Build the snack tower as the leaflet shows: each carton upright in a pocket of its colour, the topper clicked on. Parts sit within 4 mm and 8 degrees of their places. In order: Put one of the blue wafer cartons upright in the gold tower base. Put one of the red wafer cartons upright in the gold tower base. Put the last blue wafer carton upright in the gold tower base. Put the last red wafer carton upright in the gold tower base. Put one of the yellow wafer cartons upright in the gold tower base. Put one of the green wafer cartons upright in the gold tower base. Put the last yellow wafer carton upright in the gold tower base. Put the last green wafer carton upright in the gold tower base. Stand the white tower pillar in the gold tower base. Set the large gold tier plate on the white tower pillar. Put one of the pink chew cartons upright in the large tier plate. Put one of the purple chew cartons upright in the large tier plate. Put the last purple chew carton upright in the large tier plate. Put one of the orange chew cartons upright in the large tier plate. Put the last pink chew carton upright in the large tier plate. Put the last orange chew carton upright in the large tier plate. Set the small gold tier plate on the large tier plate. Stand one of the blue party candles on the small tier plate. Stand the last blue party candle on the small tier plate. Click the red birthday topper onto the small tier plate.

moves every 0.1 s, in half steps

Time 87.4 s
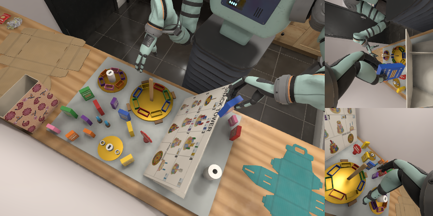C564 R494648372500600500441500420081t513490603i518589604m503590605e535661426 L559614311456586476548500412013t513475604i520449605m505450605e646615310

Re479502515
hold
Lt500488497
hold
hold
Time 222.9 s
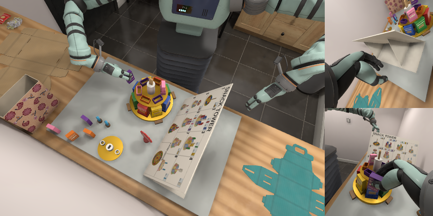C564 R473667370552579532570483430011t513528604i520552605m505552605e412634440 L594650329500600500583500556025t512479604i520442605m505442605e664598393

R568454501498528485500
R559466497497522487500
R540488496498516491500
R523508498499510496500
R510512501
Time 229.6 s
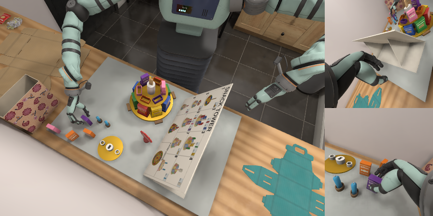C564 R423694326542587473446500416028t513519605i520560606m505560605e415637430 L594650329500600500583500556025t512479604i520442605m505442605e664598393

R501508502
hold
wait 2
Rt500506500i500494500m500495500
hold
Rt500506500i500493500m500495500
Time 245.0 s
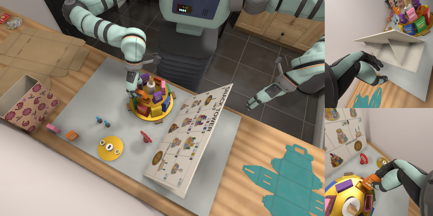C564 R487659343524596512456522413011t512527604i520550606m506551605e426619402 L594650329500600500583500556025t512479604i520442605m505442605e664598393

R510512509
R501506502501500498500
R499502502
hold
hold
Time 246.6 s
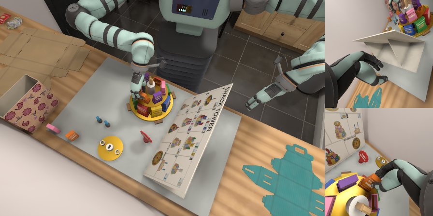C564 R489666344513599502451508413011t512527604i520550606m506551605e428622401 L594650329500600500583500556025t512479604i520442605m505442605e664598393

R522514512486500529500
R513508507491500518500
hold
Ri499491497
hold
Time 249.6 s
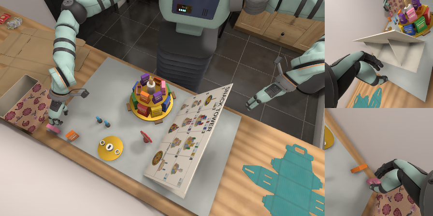C564 R405678319482598509459501409025t513521605i520558605m506558606e420624411 L594650329500600500583500556025t512479604i520442605m505442605e664598393

R406520471502496509500
R422520475502498509500
R450524485
R479526494
R494518498
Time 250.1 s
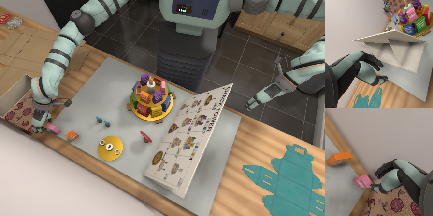C564 R390685314477597510460501408025t513521605i520558605m506558606e429628401 L594650329500600500583500556025t512479604i520442605m505442605e664597393

R501508502499500502500
R503502503
hold
hold
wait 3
R503496503
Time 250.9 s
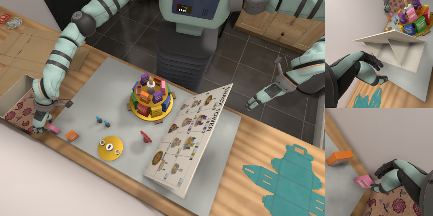C564 R390686314477597510460500408025t513521605i520558605m506558606e430629400 L594650329500600500583500556025t512479604i520442605m505442605e664598393

hold
hold
hold
R500506506
R502516507
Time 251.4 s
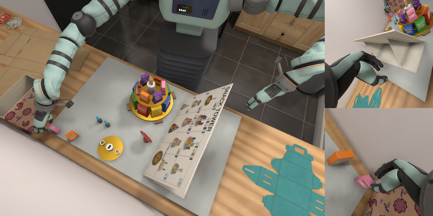C564 R390687314477597510460500408025t513521605i520558605m506558606e430629401 L594650329500600500583500556025t512479604i520442605m505442605e664597393

R502526507499500502500
R501528504
R499524502
R501516502
R503508503
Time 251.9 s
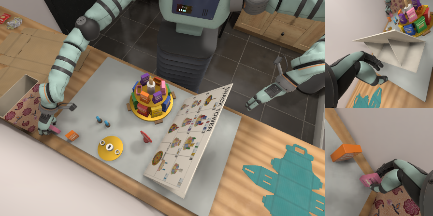C564 R390694314476597510460500408025t513521605i520558605m506558606e433633399 L594650329500600500583500556025t512479604i520442605m505442605e664598393

hold
R501496504
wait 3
Rt500506500i500496500m500494500
hold
Ri500496500m500494500
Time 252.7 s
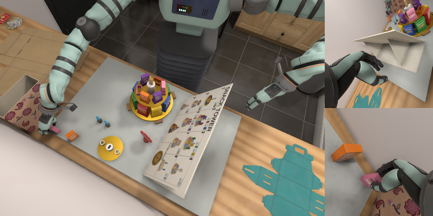C564 R390695314476597510460500408018t513524605i520555605m506554606e433633399 L594650329500600500583500556025t512479604i520442605m505442605e664598393

Rt500505500i500496500m500494500
Rt500505500i500496500m500494500
Rt500500499i500495500m500499499
Rt500505498i500499499m499497498
Rt501510497i500498499m499495498
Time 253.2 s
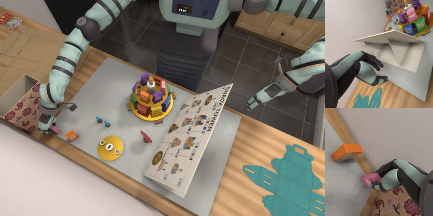C564 R390695314476597510460500408013t513525605i520551605m506551606e433633399 L594650329500600500583500556025t512479604i520442605m505442605e664598393

Rt501515496i499497499m499493498
Ri499495499m500493497
Ri499494498
Rm500492496
hold
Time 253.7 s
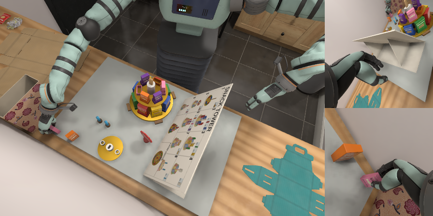C564 R390695314476597510460500408011t513527605i520552605m506551606e433633399 L594650329500600500583500556025t512479604i520442605m505442605e664598393

hold
R503486505
R507476506500498500500
R522466512498488501500
R538460522497474503500e442476557
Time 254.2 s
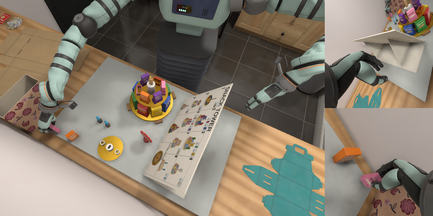C564 R392691315475596509464499407011t513527605i520552605m506550606e428631403 L594650329500600500583500556025t512479604i520442605m505442605e665597393

R555462533497464503500
R567470538497456503500
R573470538495452503500
R575472538495452503500
R575474538495452503500
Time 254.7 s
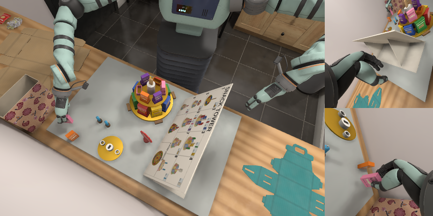C564 R409682324470595493503494400011t513527605i520551605m506550606e415625421 L594650329500600500583500556025t512479604i520442605m505442605e664598393

R575474538495450503500
R574474540493450502500
R572472540494450500500
R573472538494452500500
R573472538494452500500
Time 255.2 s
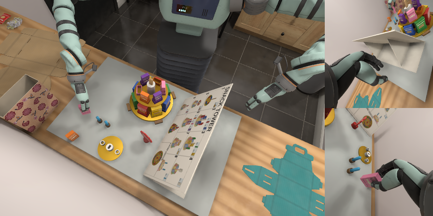C564 R429676333474593475547489413011t513527605i520551605m506550606e410618433 L594650329500600500583500556025t512479604i520442605m505442605e664598393

R571472537494450498500
R571474537492450498500
R571474535492450498500
R571472535494450498500
R571472537495450497500
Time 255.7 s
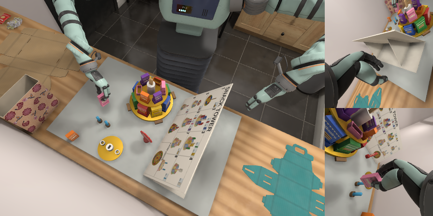C564 R449669343489591460581485444011t513527605i520551605m506550606e409613438 L594650329500600500583500556025t512479604i520442605m505442605e664598393

R571472537493450496500
R571472535493450496500
R569472535495450497500
R570472533495452495500
R568474532495452495500
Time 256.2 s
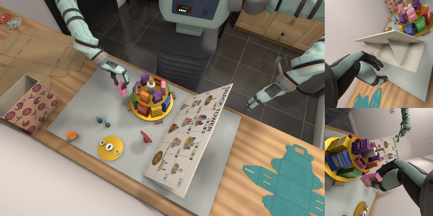C564 R469662352512589456597480486011t513527605i520551605m506550606e409617437 L594650329500600500583500556025t512479604i520442605m505442605e664598393

R562478531495456495500
R553484526495462495500e506514477
R537500518497474495500e507516479
R520514509499486498500
R507514504501494498500
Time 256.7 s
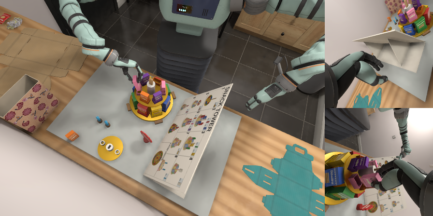C564 R481661358528587458596477516011t513527605i520551605m506550606e411622432 L594650329500600500583500556025t512479604i520442605m505442605e664598393

R501506502
hold
R499498502
hold
Rm499493498
hold
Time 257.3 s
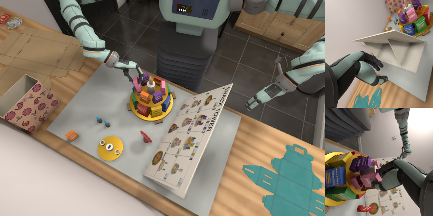C564 R481662358529587459596476517011t513527605i520552605m506550606e411623432 L594650329500600500583500556025t512479604i520442605m505442605e664598393

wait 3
R499498502
hold
R499498502
hold
hold
R500498506496504501500
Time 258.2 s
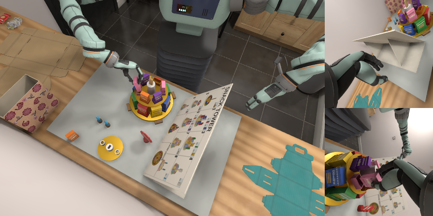C564 R481662358528587459596476516011t513527605i520552605m505550606e411623432 L594650329500600500583500556025t512479604i520442605m505442605e664598393

R500500508494506500500
R500502506
R501506504
R494512507
R492516508501500502500
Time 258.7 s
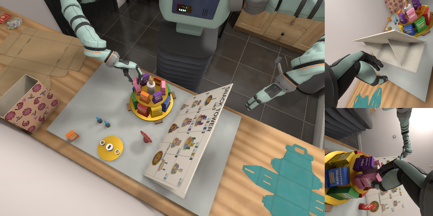C564 R481664359527586456596477515011t513527605i520552605m505550606e410624435 L594650329500600500583500556025t512479604i520442605m505442605e664598393

R501514502511500515500
R516514494518500527500
R522514487521500530500
R518514488520502528500
R508506494510502517500t499513496m500493497
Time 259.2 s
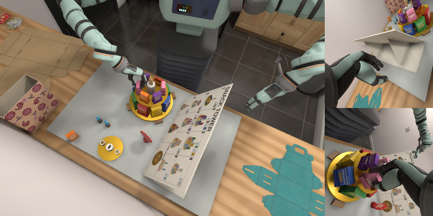C564 R484670357506595470599497512011t513527605i520552605m505550606e414620423 L594650329500600500583500556025t512479604i520442605m505442605e664598393

R502500501502500507500
hold
hold
hold
R498498499t500509497i500497499m499495497
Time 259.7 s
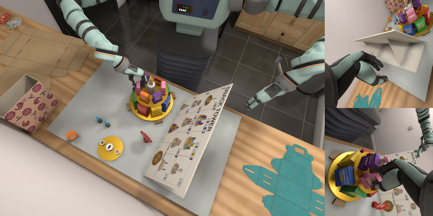C564 R484670357505595471599499512011t512527605i520552605m506550606e414620421 L594650329500600500583500556025t512479604i520442605m505442605e664598393

R500496500t500503499i500499499m500498499
R499496502t500499500i500501500m500501500
Rt500499500i500501500m500501500
R499494502t500498500i500502500m500502500
R499492502t500498500i500503500m500502500
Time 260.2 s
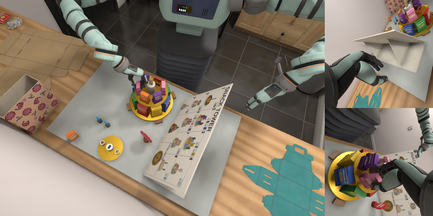C564 R483669357505595471599499512016t512525605i520554605m506553606e414620421 L594650329500600500583500556025t512479604i520442605m505442605e664598393

R499488502t500494500i500506501m500508500
R499480502t500496500m500506500
R494458498500502500500i500502500m500504499
R484440492498506499500
R459452475496516499500
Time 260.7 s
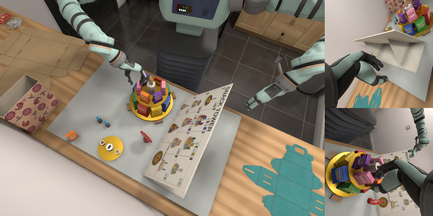C564 R482661356504595470599499510025t512521605i520558605m506559605e414615422 L594650329500600500583500556025t512479604i520442605m505442605e664598393

R433478456494524498500m500499500
R422504449494528500500
R419522448493530502500
R419528446491530502500e499510502
R421530446491528502500
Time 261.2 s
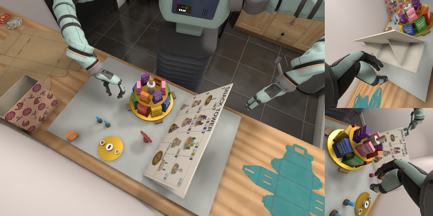C564 R461663341496593465599498485025t512520605i520558605m506558605e413616425 L594650329500600500583500556025t512479604i520442605m505442605e664598393

R422528449493528504500
R422528449493530504500
R421530446491530504500
R421530446493530504500
R423530447493530504500
